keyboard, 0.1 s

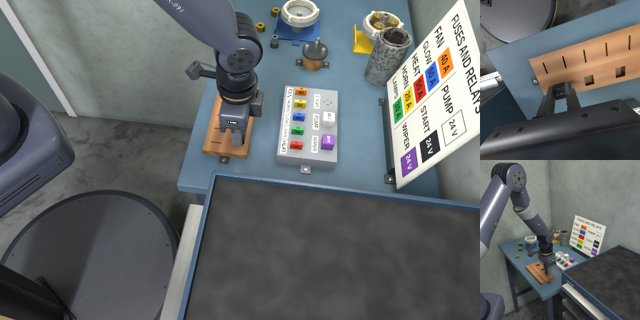R -11 573 435, 0 100 0, 15 0 99, 22. Base. Camera 605, -1 84 55, 100 1 0

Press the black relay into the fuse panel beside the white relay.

> r3 x22
